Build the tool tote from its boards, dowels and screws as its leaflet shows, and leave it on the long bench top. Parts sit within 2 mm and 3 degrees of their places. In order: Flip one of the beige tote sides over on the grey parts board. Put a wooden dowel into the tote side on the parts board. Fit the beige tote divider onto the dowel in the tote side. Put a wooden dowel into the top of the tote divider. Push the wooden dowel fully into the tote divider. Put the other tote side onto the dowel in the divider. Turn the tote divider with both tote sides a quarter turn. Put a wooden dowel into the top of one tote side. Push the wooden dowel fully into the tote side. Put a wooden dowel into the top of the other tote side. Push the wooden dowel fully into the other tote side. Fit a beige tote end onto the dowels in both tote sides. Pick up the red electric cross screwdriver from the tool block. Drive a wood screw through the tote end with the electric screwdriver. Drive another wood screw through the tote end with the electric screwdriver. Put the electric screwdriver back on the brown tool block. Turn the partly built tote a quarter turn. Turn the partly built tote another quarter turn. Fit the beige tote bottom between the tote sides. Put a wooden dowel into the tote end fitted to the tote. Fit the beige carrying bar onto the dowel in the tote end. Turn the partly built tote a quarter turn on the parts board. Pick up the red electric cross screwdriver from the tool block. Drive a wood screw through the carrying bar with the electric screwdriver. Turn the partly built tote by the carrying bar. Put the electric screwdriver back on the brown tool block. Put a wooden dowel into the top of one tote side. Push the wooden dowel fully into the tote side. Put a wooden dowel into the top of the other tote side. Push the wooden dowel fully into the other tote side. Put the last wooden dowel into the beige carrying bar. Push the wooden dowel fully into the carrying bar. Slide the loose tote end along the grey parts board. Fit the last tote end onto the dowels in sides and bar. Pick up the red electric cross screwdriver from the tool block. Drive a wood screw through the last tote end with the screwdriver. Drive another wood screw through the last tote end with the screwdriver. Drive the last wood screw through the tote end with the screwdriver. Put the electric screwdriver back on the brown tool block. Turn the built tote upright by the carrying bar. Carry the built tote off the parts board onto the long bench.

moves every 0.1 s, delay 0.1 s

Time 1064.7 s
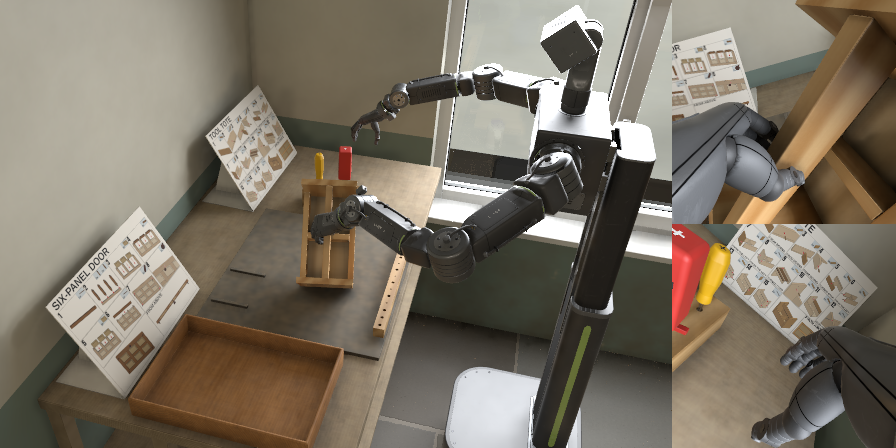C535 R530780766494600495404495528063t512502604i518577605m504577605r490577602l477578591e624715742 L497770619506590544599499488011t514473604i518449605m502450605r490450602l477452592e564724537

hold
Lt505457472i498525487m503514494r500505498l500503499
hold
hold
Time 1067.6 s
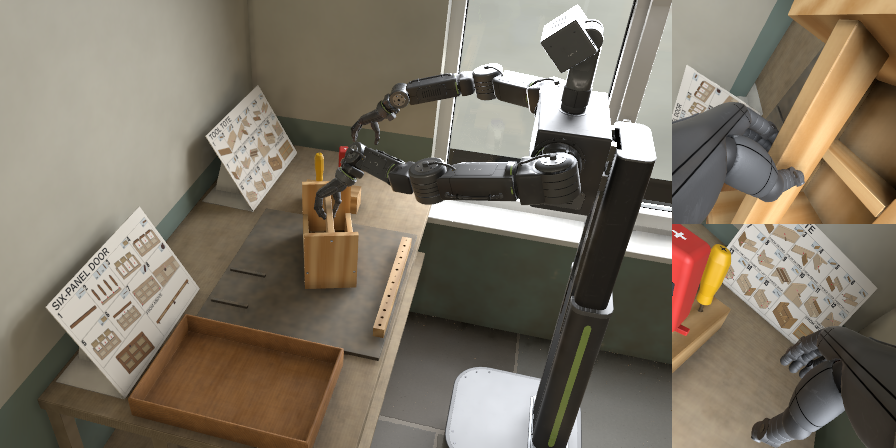C535 R530780766494600495404495528063t512502604i518577605m504577605r490577602l477578591e624714742 L498783658503595468599494491011t514473604i518449605m502450605r490452602l477454591e562722608

hold
L502497498
hold
L502496498
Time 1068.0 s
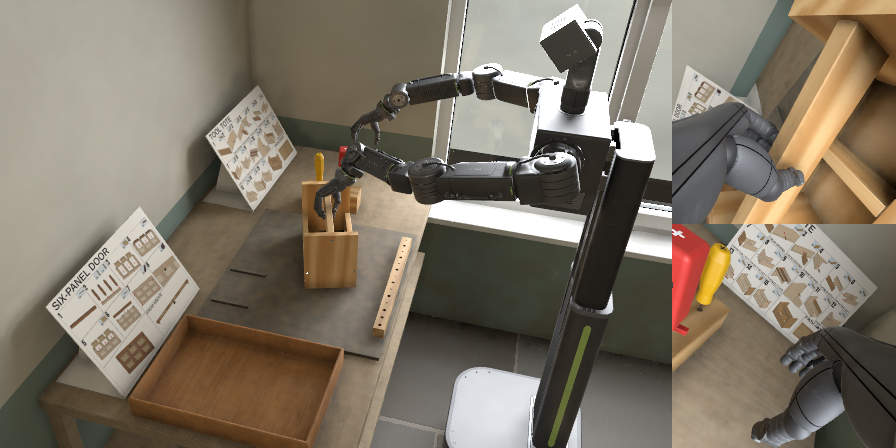C535 R530780766494600495404495528063t512502604i518577605m504577605r490577602l477578591e624714742 L498783658502595468599494491011t514473604i518449605m502450605r489452602l477454591e562722607

Lt502458473i499526486m502513493r501505499l499501500
hold
hold
Lm500512494r501506498l500499500
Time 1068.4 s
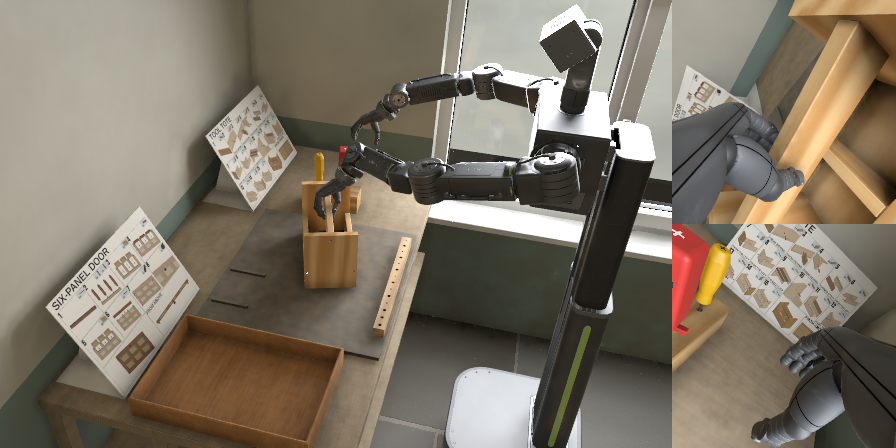C535 R530780766494600495404495528063t512502604i518577605m504577605r490577602l477578591e624714743 L498783658503595468599494491011t514473604i517449605m505450605r490452603l476454592e562722607

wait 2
Li499525487l501501500
hold
L502499498t500470486i499517493m500508497r500504499l500501500
Lt499492498i499504499m500502499r500501500l499500500
Lt500501500i500499500m500499500r500499500l499499500
Li501498500m500498500r500498500l500497500
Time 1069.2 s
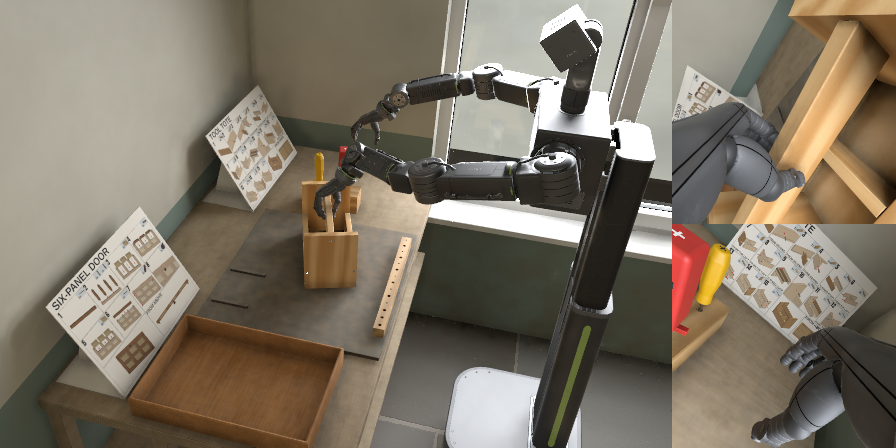C535 R530780766494600495404495528063t512502604i518577605m504577605r490577602l477578591e624714743 L498783658502595468599494491014t514475605i516448605m504450605r490452603l476454592e562722608

Lt500501500i501498500m500498500r500498500l500497500
Lt500501500i500498500m500498500r500497500l500496500
Lt499507499i500494500m500494500r501491499l500491500
Lt499511499i500489500m500489500r500486499l500486500
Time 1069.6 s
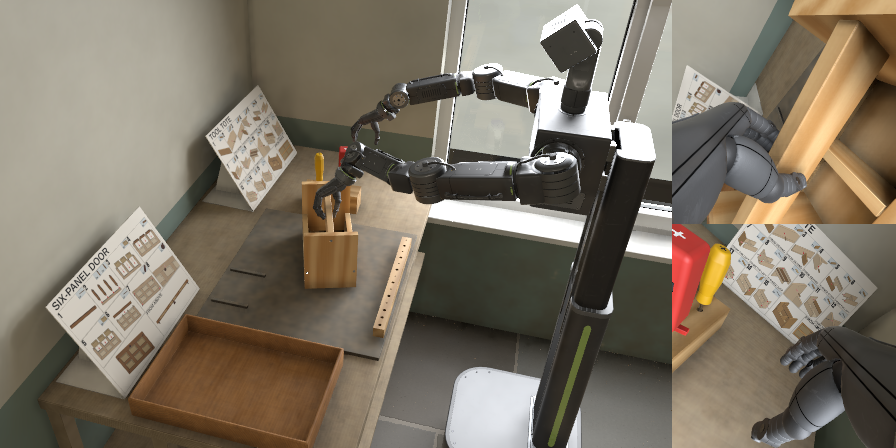C535 R530780766494600495404495528063t512502604i518577605m504577605r490577602l477578591e624714742 L498783658503595468599494491019t514477605i517445605m505447605r490449603l476449592e562722608

Lt499508500i500492500m499491500l500488500
Li500496500l500491500
hold
Lt500499500
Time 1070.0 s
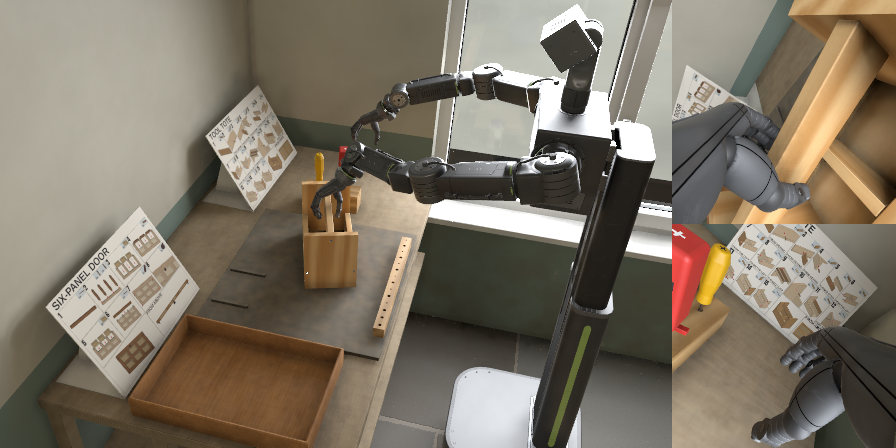C535 R530780766494600495404495528063t512502604i518577605m504577605r490577602l477578591e624714742 L498783658503595468599494491037t513486604i517436605m504437605r490436602l476436592e562722608

L502498498
L502498499
L503495500
L502489502
L502482504
L501478506
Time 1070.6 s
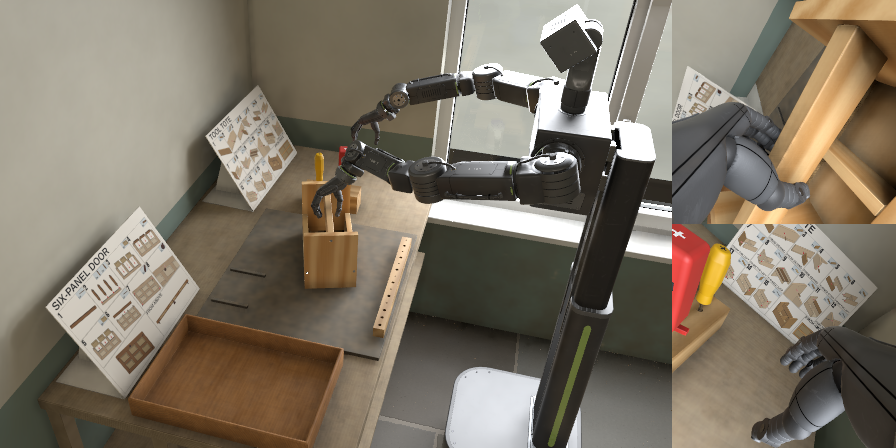C535 R530780766494600495404495528063t512502604i518577605m504577605r490577602l477578591e624714742 L498782659503595468599494491036t513485604i517436605m504437605r490435602l476434592e562721608

L501478506
L501482504
L501488501
L501493499
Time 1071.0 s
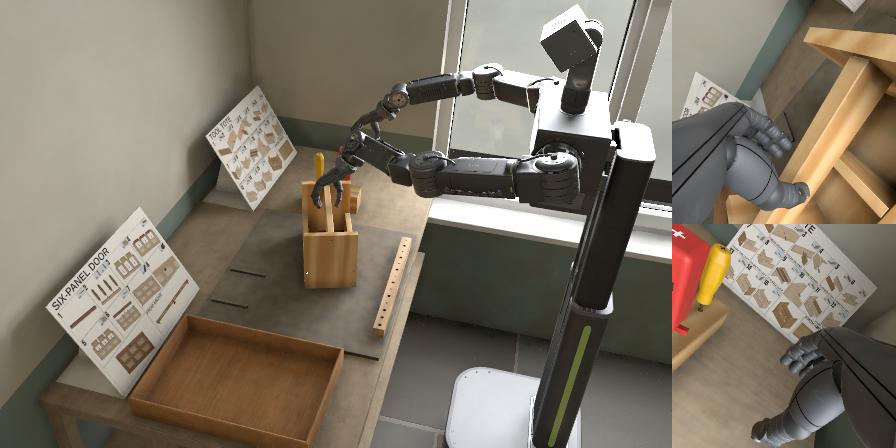C535 R530780766494600495404495528063t512502604i518577605m504577605r490577602l477578591e624714742 L498775661503595468599494491036t513485604i517436605m504437605r490435602l476434592e562718610

hold
L502498498
hold
hold
hold
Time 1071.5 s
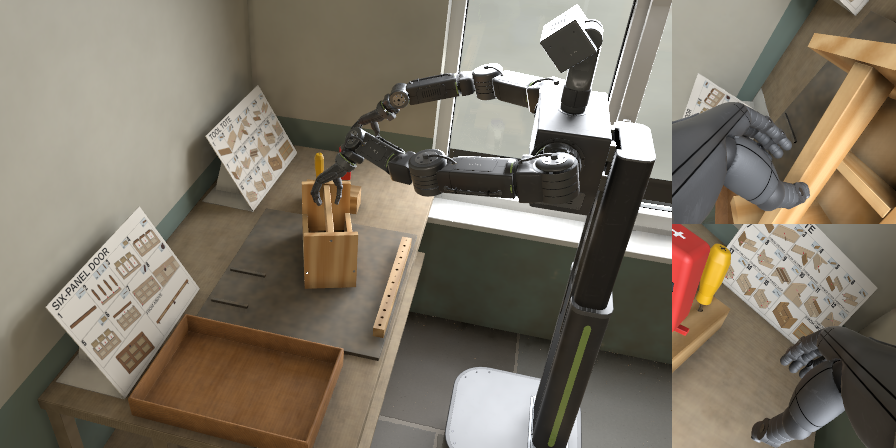C535 R530780766494600495404495528063t512502604i518577605m504577605r490577602l477578591e624714742 L498773662503595468599494491036t513485604i517436605m504437605r490435602l476434592e561717610

hold
L502499497
L502499496
hold
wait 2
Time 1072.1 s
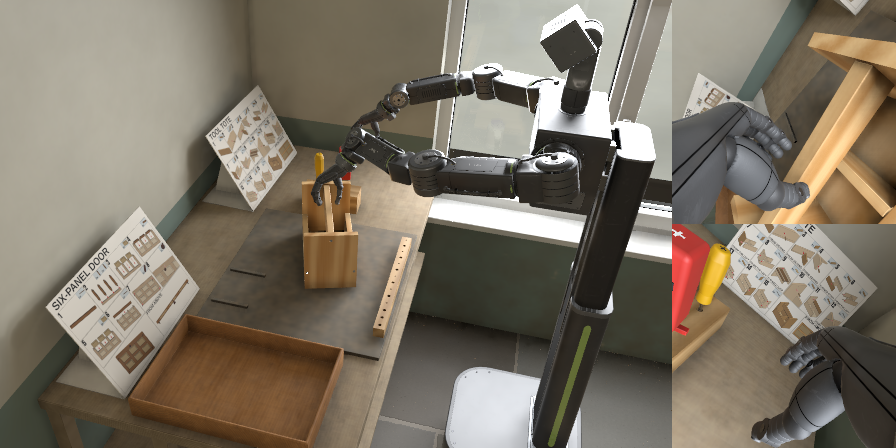C535 R530780766494600495404495528063t512502604i518577605m504577605r490577602l477578591e624714742 L498773661503595468599494491036t513485604i517436605m504437605r490435602l476434592e561717609

hold
R502493494t500504500i500496500m500496500r500497500l500496501 L501494498e499493505
R503487489500499500500t500510500i500491500m500491500r500492500l500491501 L501488497e497489501
R504475480t500512500i500488500m500488500r500489500l500493501 L501479493e492483492
R505466472501498500500t500506500i500497500m500498500r500494500l500496500 L502474488501499500500e488480485
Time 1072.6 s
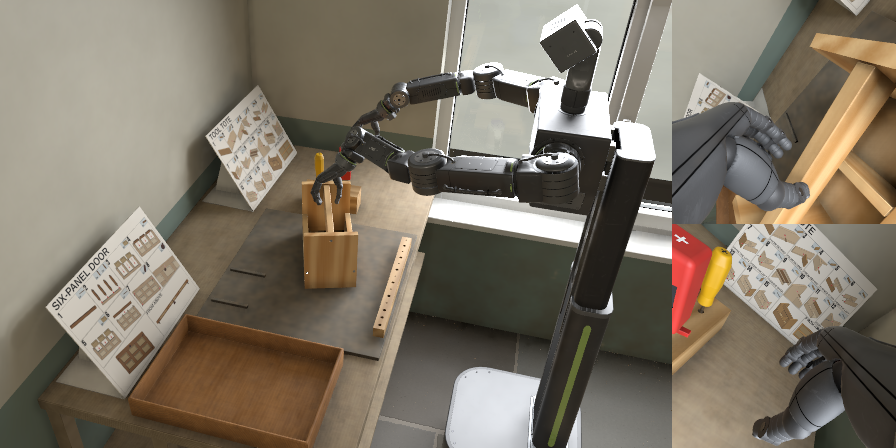C535 R530778765494600495404495528054t512506605i518573605m504573605r490574603l477573592e625713743 L498772661503595468599494491036t513485604i517436605m504437605r490435602l476434592e560715609

R505459464501497499500t502524495i500488498m500494498r500494500l500495500 L500474476503498500500e483479469
R503459458501496499500t500502500i500497500m500497500 L500477463505498500500e480476452
R499466452500496499500t501511498i500492499m500494499 L499483448507497501500e479471439
R494476446500496499500t499491502i500502501m500499501 L498488438508496501500e484468431
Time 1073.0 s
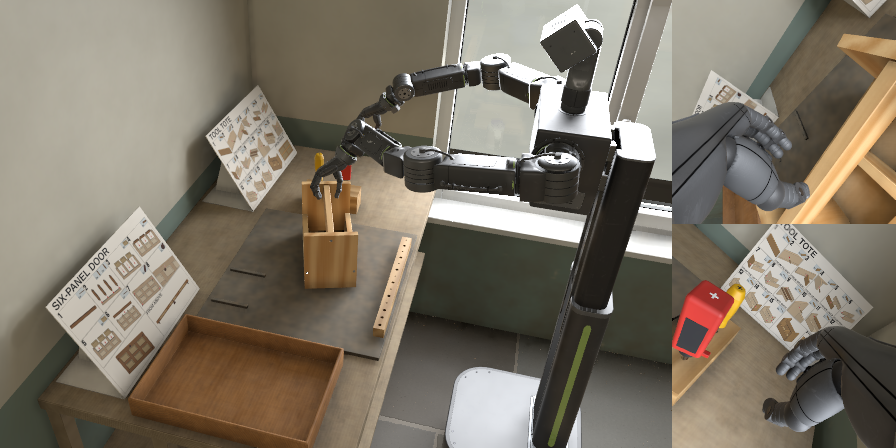C535 R531766755494600496403495525027t513524603i517561605m504565605r490565603l477566592e630707746 L497764655503595470600495493036t513485604i517436605m504437605r490435602l476434592e555708598

R489487442500495499500 L498491432509496501500
R485494439501495499500 L498493431509496500500
R484498437501494499500t500497500 L498493431509496500500
R484499436501494499500i500501500 L498493431509495501500
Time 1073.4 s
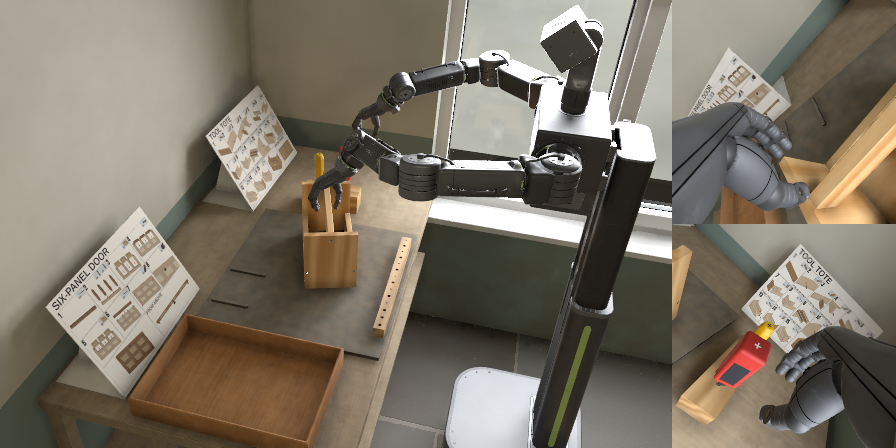C535 R527760736496600496402496520035t512516605i518563606m504564605r490564603l477566592e626705745 L496760634502598480600497496036t513485604i517436605m504437605r490435602l476434592e550699573

R484499437501494499500e468501482 L498492432509495501500e513471441
R484499437501494500500e465500479 L498493433509495501500
R483499438501494500500 L498492436509496501500
R484500438500495499500 L499494442508496501500
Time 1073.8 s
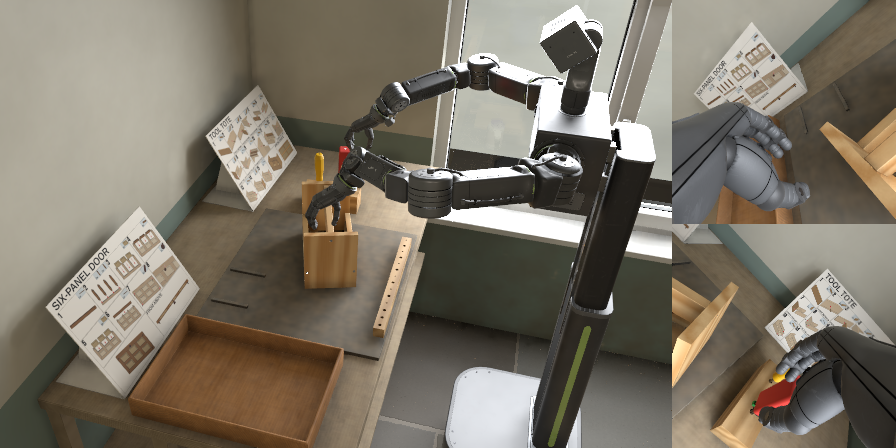C535 R521760715497600498401497513036t512515605i518564606m504564606r490564603l477566592e616705740 L495758611501600491600499501036t513485604i517436605m504437605r490435602l476434592e554693551

R483499437500495499500 L499495455506497501500
R484499438501495499500 L499496468504498500500
R483499439501494500500e465500465 L500498483
R484500440501494500500
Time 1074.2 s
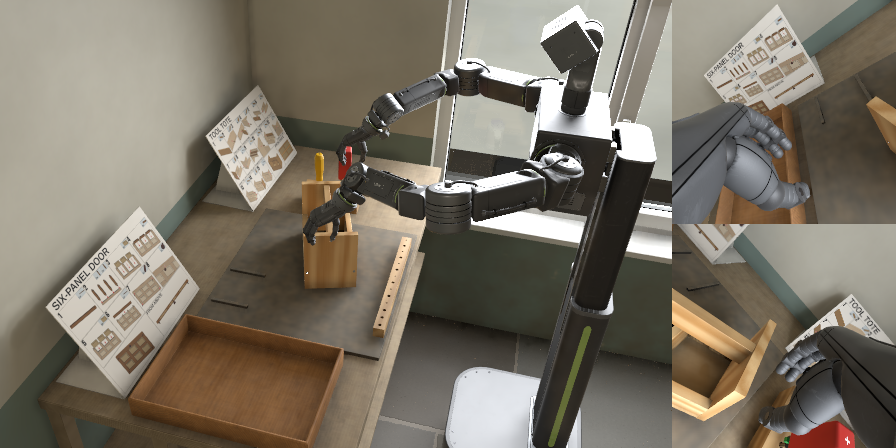C535 R515760693499600498400499507036t512515605i518564606m504564606r490564603l477566592e604706731 L494757595500600500600500505036t513485604i517436605m504437605r490435602l476434592e560693535

R483502443501495500500
R483505446501495500500
R481510453500496500500
R480515460500496500500
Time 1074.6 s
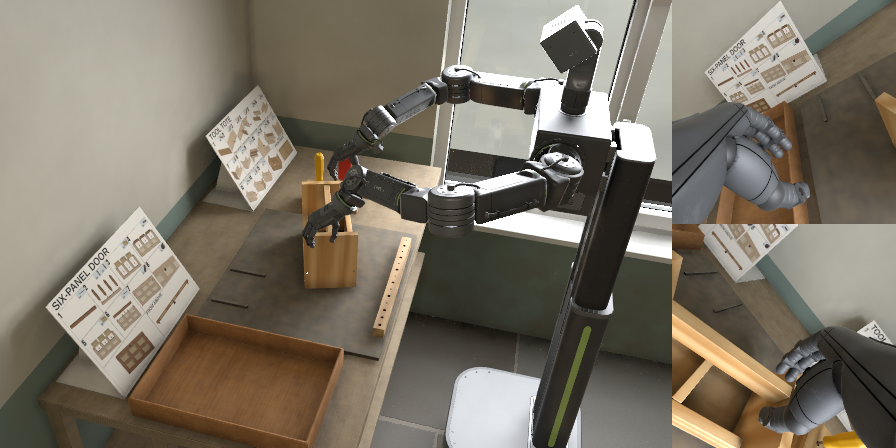C535 R508761673499600500400499500036t512515605i518564606m504564606r490564603l477566592e593707718 L494756593501600500600499505036t513485604i517436605m504437605r490435602l476434592e561693534

R480518468500497500500
R481519474501497500500
R485515481
R491511488
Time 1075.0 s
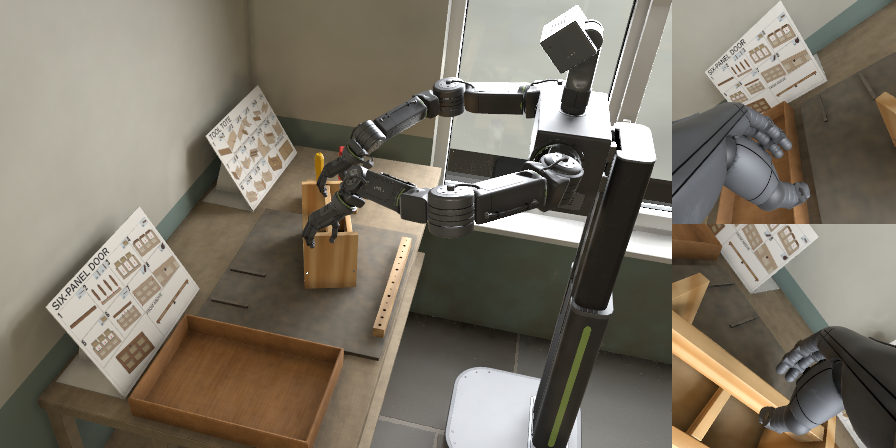C535 R501767660500600500400500496036t512515605i518564606m504564606r490564603l477566592e587711704 L494756593501600500600499505036t513485604i517436605m504437605r490435602l476434592e561693534

R496505494
hold
hold
hold
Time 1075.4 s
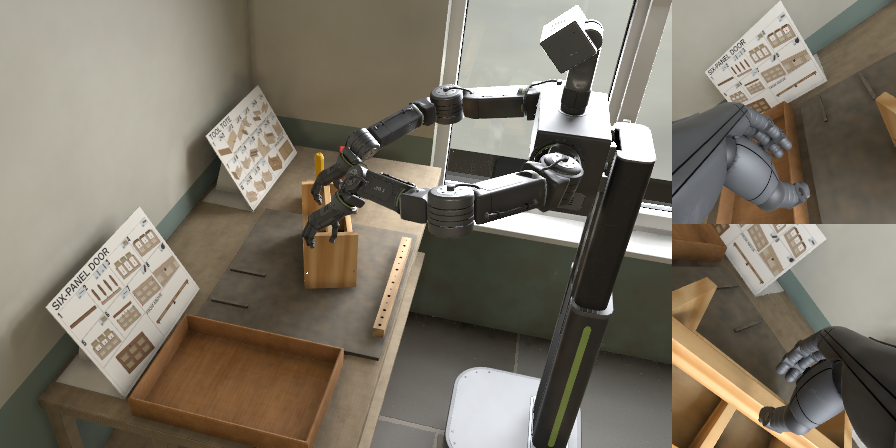C535 R498770657500600501400500495036t512515605i518564606m504564606r490564603l477566592e585713698 L494756593501600500600499505036t513485604i517436605m504437605r490435602l476434592e561693534

hold
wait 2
R502499502
R502499503 L501499503
Re498497498
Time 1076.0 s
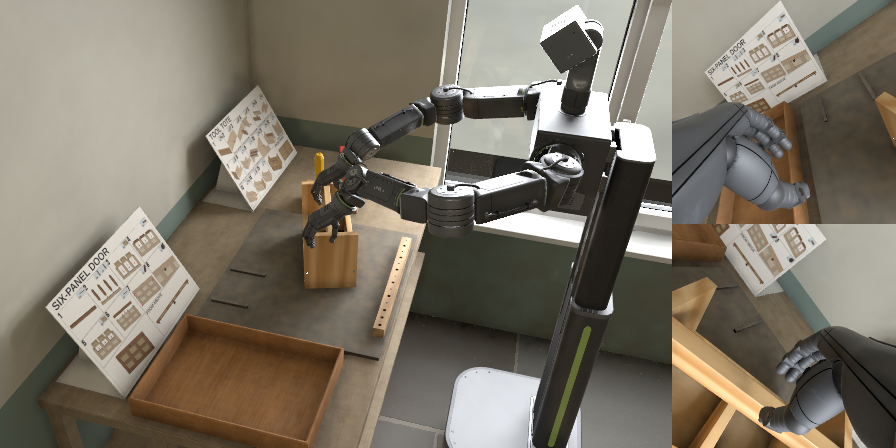C535 R498770657500600501400500495036t512515605i518564606m504564606r490564603l477566592e585713698 L494756593501600500600499505036t513485604i517436605m504437605r490435602l476434592e561693534

hold
hold
L502498501
R502499500500499500500
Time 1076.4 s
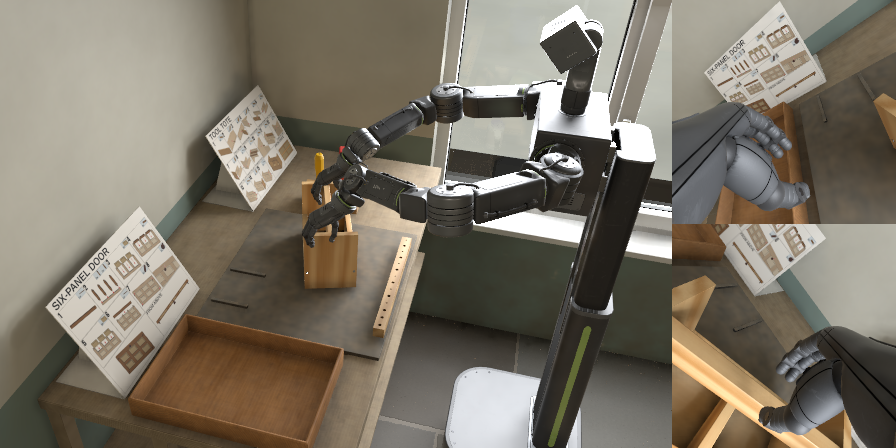C535 R498770658500600501400500495036t512515605i518564606m504564606r490564603l477566592e585712699 L494756593501600500600499505036t513485604i517436605m504437605r490435602l476434592e561693535

R502500501
R502503501
R502507501
R501512501
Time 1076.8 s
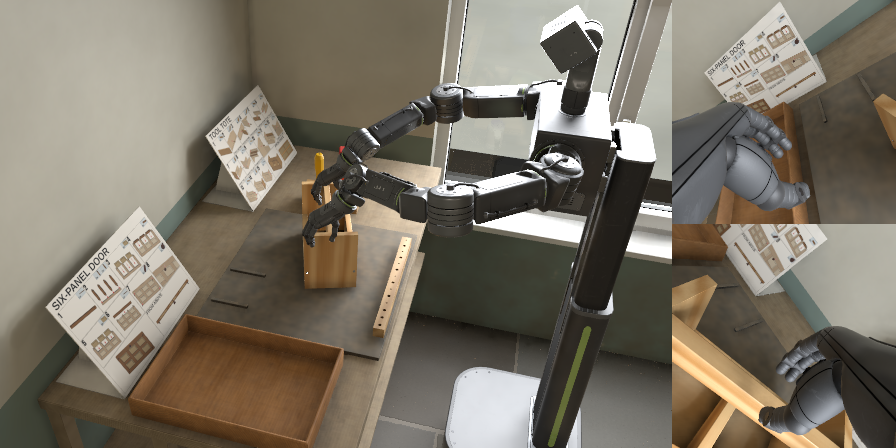C535 R498771658500600501400500494036t512515605i518564606m504564606r490564603l477566592e585712698 L494756593501600500600499505036t513485604i517436605m504437605r490435602l476434592e561693535

R501517501499500500500
R502521501
R502521501
R502517502
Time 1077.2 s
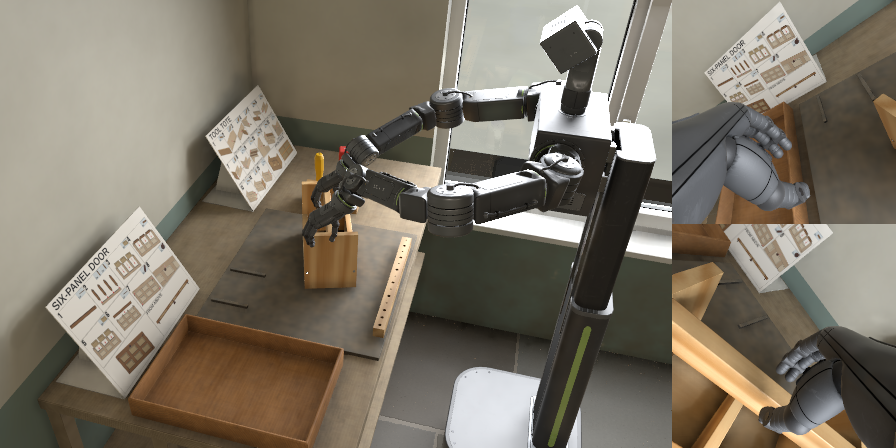C535 R498777657500600500400500494036t512515605i518564606m504564606r490564603l477566592e585715697 L494756593501600500600499505036t513485604i517436605m504437605r490435602l476434592e561693535

R502512501
R502506501
hold
hold
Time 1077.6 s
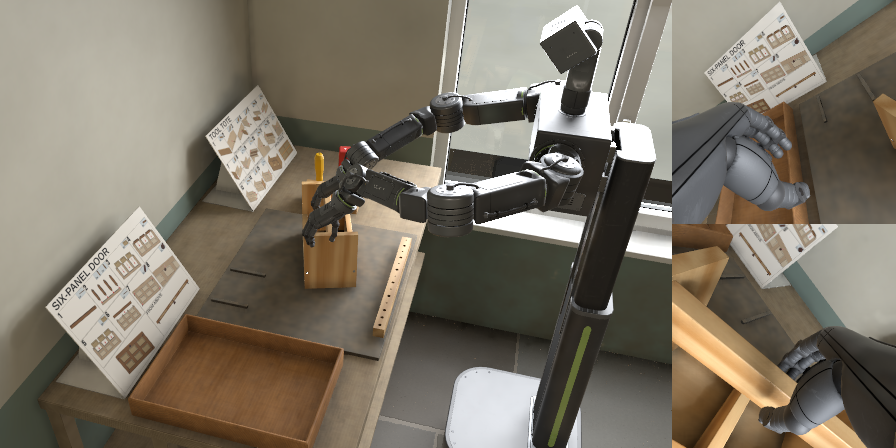C535 R498781658500600500400500494036t512515605i518564606m504564606r490564603l477566592e585718696 L494756593501600500600499505036t513485604i517436605m504437605r490435602l476434592e561693535

Rt500501500i500499500m500499500r500499500
Rt500505500i500494500m500494500r500494500l500495500
hold
Rt500505500i500494500m500494500r500494500l500495500
Rt500504500i500494500m500494500r500494500l500495500
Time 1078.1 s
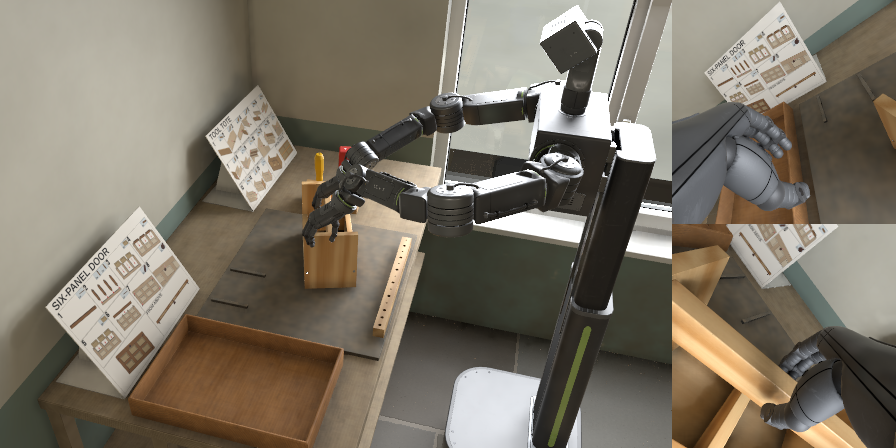C535 R498781658500600500400500494027t513519605i518558606m504559606r490559603l477561592e585718696 L494756593501600500600499505036t513485604i517436605m504437605r490435602l476434592e561693535

Rt500504500i500494500m500494500r500494500l500495500
Rt500505500i500494500m500494500r500494500l500495500
Rt500505500i500494500m500494500r500494499l500495500
Rt500505500i500498500m500499500l500495500
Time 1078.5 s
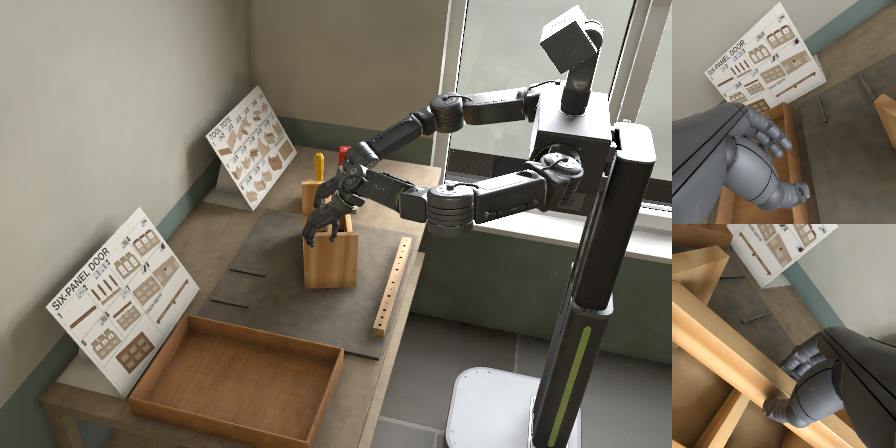C535 R498781658500600500400500494016t513523605i518552606m504552606r490552603l477555592e585718696 L494756593501600500600499505036t513485604i517436605m504437605r490435602l476434592e561693535

Rt501513496i500492497m500496498r500497499l500492500
Rt504533484i499482492m500490495r500495498
Rt508546468i498473485m501485492r501492497l501495499
Rt508547464i498472483m501485491r501492497l502495499
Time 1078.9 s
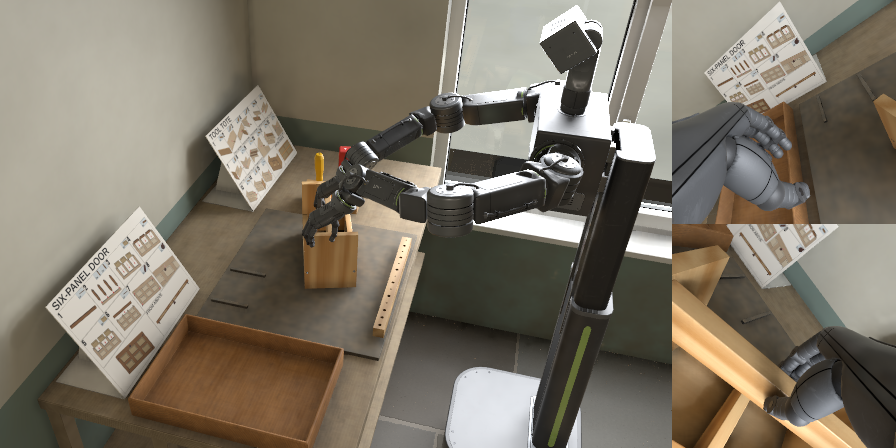C535 R498781658500600500400500494012t513525604i518550605m503550605r489551602l476550592e585718696 L494756593501600500600499505036t513485604i517436605m504437605r490435602l476434592e561693535

Rt508548464i498470483m500483491
hold
Rl501495498
Rt508547465i498471484m497484492
Rt507545468i498473485m497485493
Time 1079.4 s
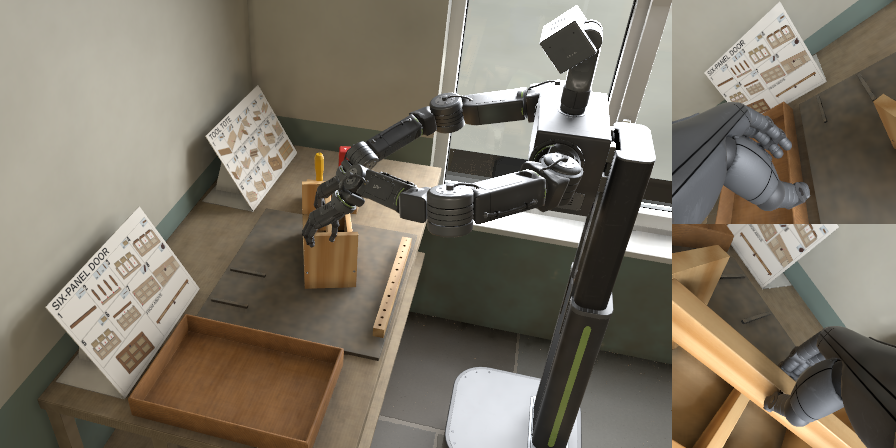C535 R498781658500600500400500494011t513526604i518549605m507550605r490550602l477549592e585718696 L494756593501600500600499505036t513485604i517436605m504437605r490435602l476434592e561693535

Rt506543472i498475487r501494497l501496499
Rt506542474i498476488m497487494
Rt506539477i499477489m503489495r500495498l502496499
Rt505537480i499479490m503490495
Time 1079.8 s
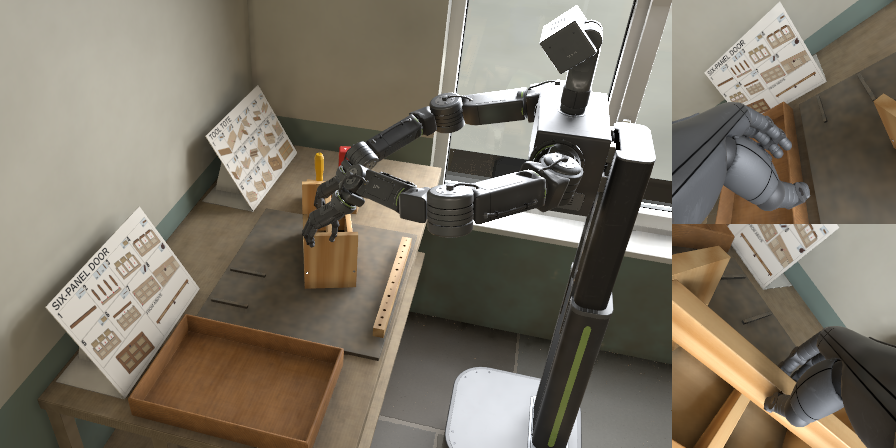C535 R498781658500600500400500493012t513525604i518549606m501550605r490550602l476549592e585718696 L494756593501600500600499505036t513485604i517436605m504437605r490435602l476434592e561693534

Rt504534483i499480491m502490496r500496499
Rt504533484i500481492l501497499
hold
Rr501495498
Rt504534482i499480491
Rt504536481i499479490m500489495
Rt504537480
Rt505539478i500477489m500488494
Rt505539477r500494498
hold
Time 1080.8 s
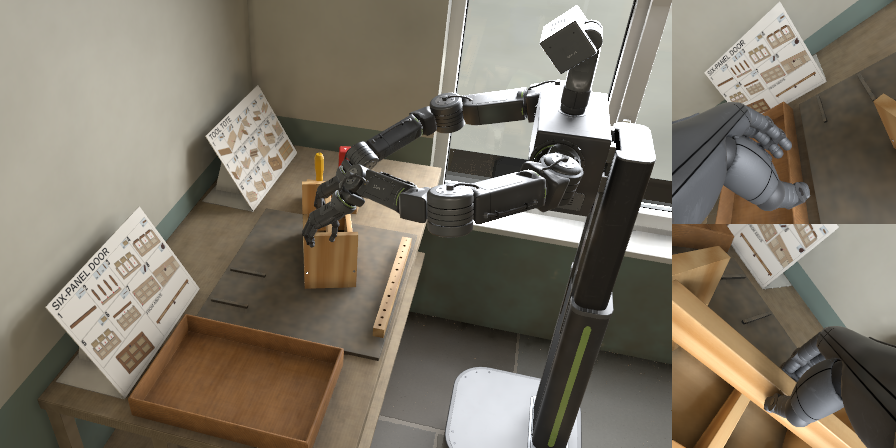C535 R498781658500600500400500494012t512525604i516550606m502550606r490550602l476549592e585718696 L494756593501600500600499505036t513485604i517436605m504437605r490435602l476434592e561693535

hold
R502496501r501494498
R502493501
R502487501
R502480501t505538478i500478489
R502474500t504537479
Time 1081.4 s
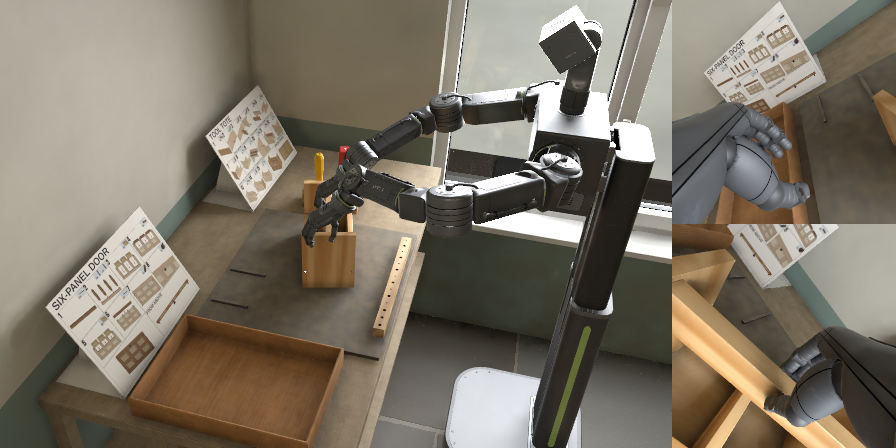C535 R497780658501600500400501494012t513526604i516550606m502550605r489549602l477548592e585718696 L493757594501600500600499505036t513485604i517436605m504437605r490435602l476434592e561693535

R503473500
R503474500t501536480i499475488m502489495r500497499
R503479500
hold
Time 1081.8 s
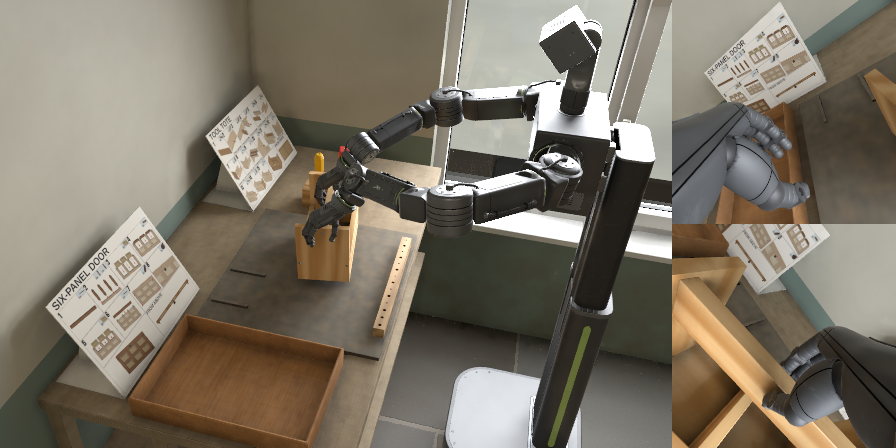C535 R498773658500600500400500494011t515526604i518551606m503549606r489548602l477546591e585714698 L494756593501600500600499505036t513485604i517436605m504437605r490435602l476434592e561693534

hold
Rt500536481
hold
Rt499535481i498476488
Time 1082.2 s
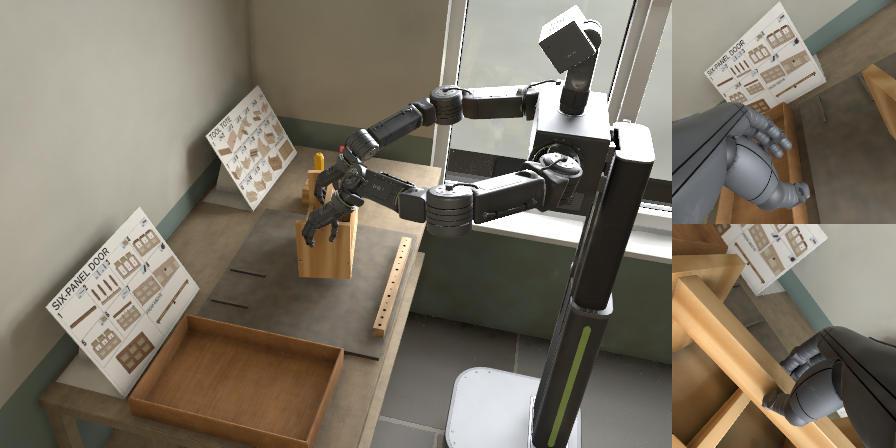C535 R497771658500600500400500494012t515526604i518551606m503550606r489548602l477547591e585713699 L493756593501600500600499505036t513485604i517436605m504437605r490435602l476434592e561693534

Rt499535482i498477489
Rt499534482
Rt498534482
R503495500t498534483m501490495l501499500
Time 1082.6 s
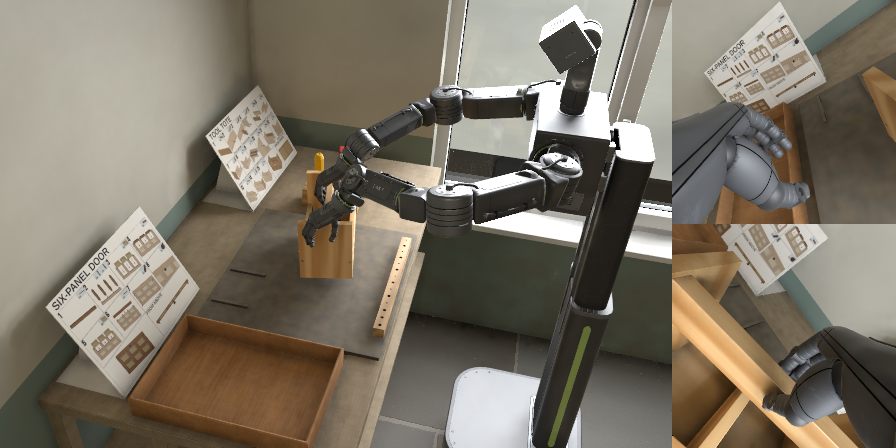C535 R498771658500600500400500494012t515526604i519551606m503549606r489548602l477547591e585713699 L494756593501600500600499505036t513485604i517436605m504437605r490435602l476434592e561693534

hold
hold
R503495501t498534483i497479490
hold
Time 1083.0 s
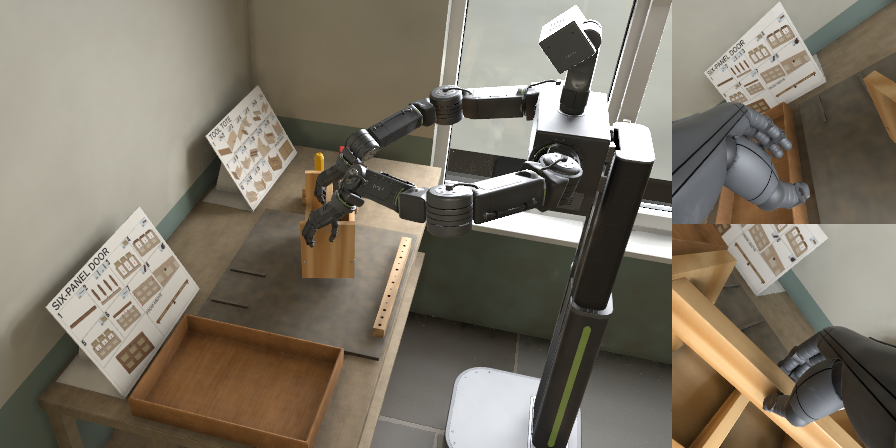C535 R498771658500600500400500494012t514525605i519550606m504549606r489549602l478548592e585713699 L493756593501600500600499505036t513485604i517436605m504437605r490435602l476434592e561693534

Rt499533484i497480491m500491495l501498499
Rt499533484i496481491
Rm500491496r501496499
hold
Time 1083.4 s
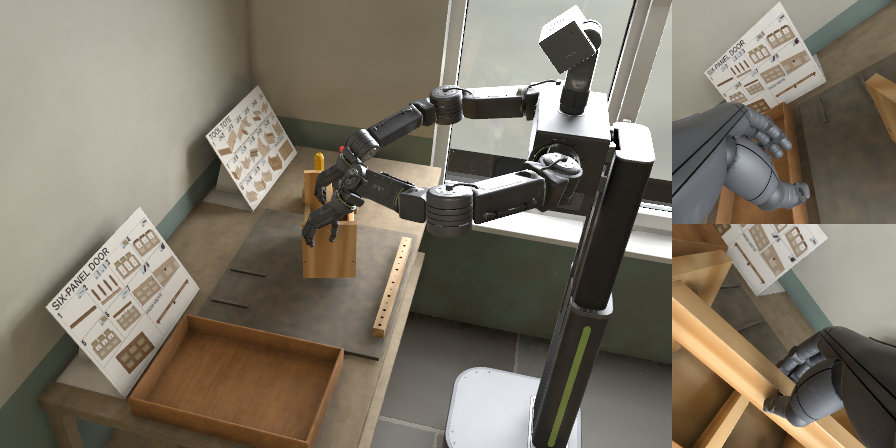C535 R498771658500600500400500494012t513524605i521549606m503549605r489549602l478548591e585713699 L493756593501600500600499505036t513485604i517436605m504437605r490435602l476434592e561693534

Rt499533484l501499500
Rt500533485i494483492m501492496
hold
Rt501532486i493484493m500493497l501497499
